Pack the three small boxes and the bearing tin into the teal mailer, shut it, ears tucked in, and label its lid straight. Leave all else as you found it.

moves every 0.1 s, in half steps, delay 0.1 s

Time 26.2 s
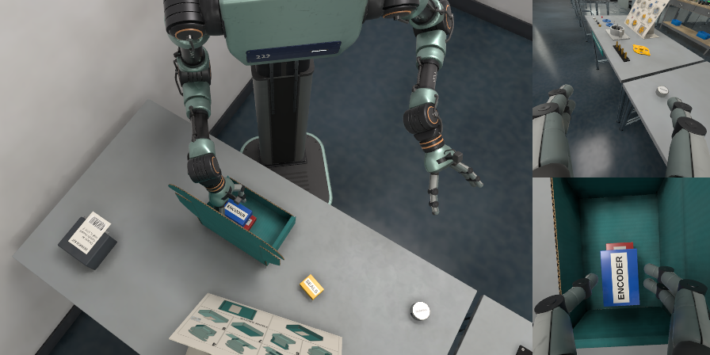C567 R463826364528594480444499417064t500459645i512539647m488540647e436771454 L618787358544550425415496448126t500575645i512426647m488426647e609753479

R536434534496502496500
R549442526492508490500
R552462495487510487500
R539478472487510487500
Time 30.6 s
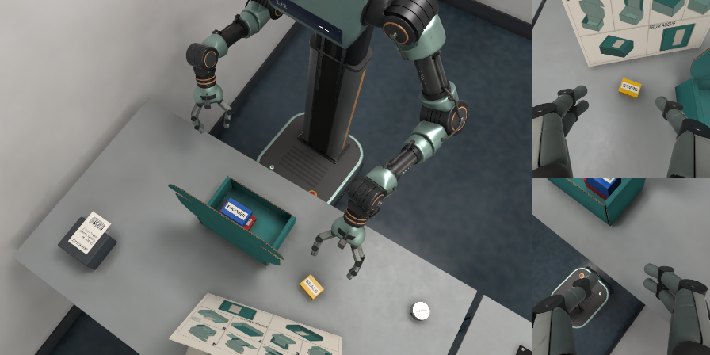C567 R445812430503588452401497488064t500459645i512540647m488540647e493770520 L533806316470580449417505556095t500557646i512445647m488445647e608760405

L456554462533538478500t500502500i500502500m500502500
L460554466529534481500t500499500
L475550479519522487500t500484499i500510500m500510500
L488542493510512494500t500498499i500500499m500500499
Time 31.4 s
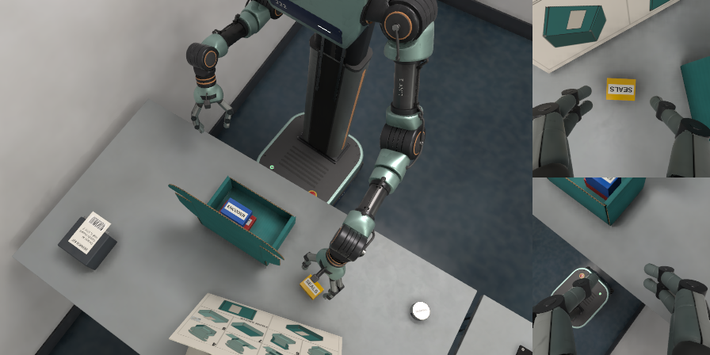C567 R446812431503588452401497488064t500459645i512540647m488540647e493770520 L524822309473594479437500577084t500551646i512450647m488450647e579762389

hold
hold
L500496502
hold
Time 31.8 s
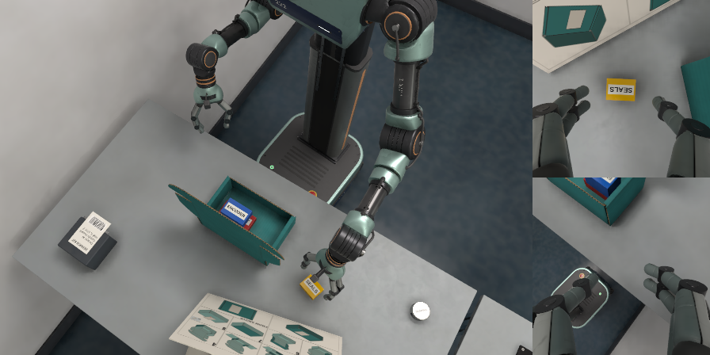C567 R445812430504588452401497488064t500459645i512540647m488540647e493770520 L523823308473594479437500577089t500553646i512448647m488448647e579762389

hold
L500496502
hold
hold
L496524500
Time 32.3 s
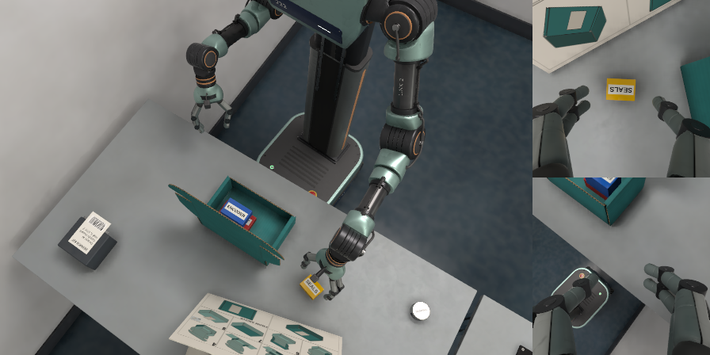C567 R445812430504588452401497488064t500459645i512540647m488540647e493770520 L523822308473594478437500577089t500553646i512448647m488448647e579762389

L492550496
L490566496
L490560494
L492554498
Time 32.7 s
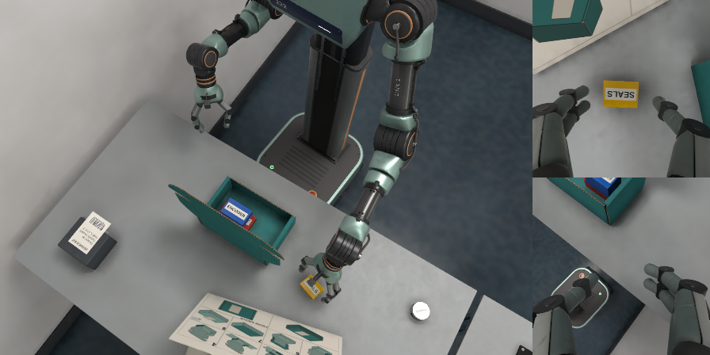C567 R445812430504588452401497488064t500459645i512540647m488540647e493770520 L522832307473594479437499577089t500553646i512448647m488448647e575762389

L494538498
L498520500
hold
hold
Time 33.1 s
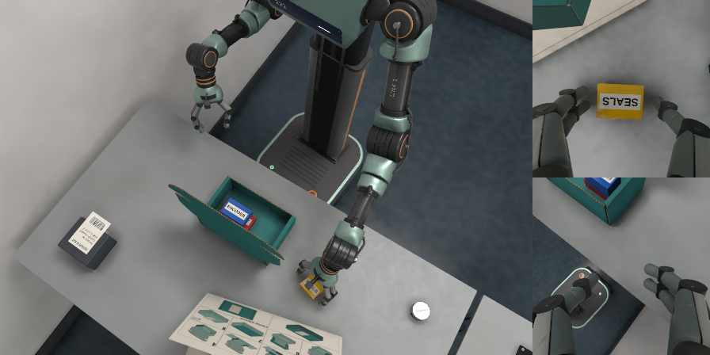C567 R445812430504588452401497488064t500459645i512540647m488540647e493770520 L521840307473594479437500577089t500553646i512448647m488448647e570761388

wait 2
L500498502
Lt500491500i500508500m500508500
L500498502t500487500i500511500m500511500
L500498502i500511500m500511500
Li500511500m500511500
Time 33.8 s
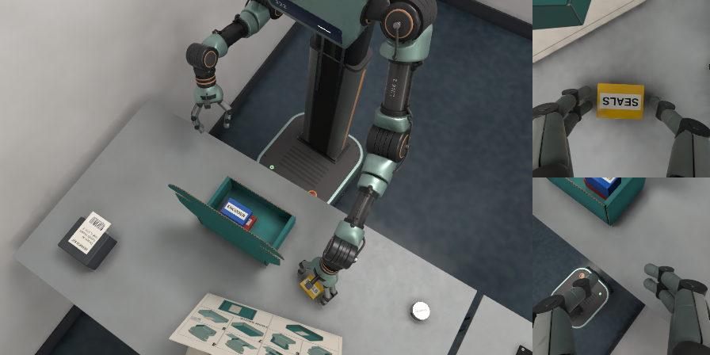C567 R445812430504588452401497488064t500459645i512540647m488540647e493770520 L521840307473594478437500577076t500546646i512454647m488454647e570761388

L500498502i500512500m500512500
Lt500497500i500512500m500512500
Lt500490500i500505500m500505500
Lt500499499i500501499m500501499
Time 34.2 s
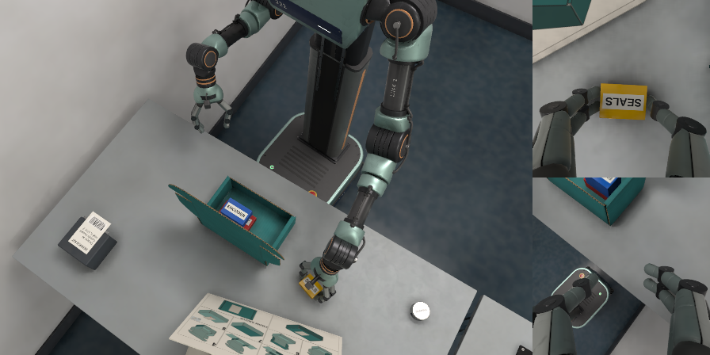C567 R445812430504588452401497488064t500459645i512540647m488540647e493770520 L521840307473594478437500577058t500541646i512466647m488466647e570761387

Lt500493499i500505499m500504499
Lt500488497i500512497m500511497
Lt500483496i500514497m500514497
hold
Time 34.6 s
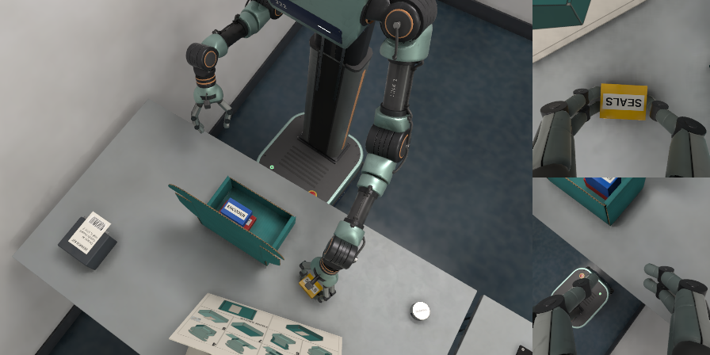C567 R445812430504588452401497488064t500459645i512540647m488540647e493770520 L521840307473594478437500577056t500539646i512467647m488467646e570761388

Lt500483497i500514498m500514498
Li500514497
hold
L500496502
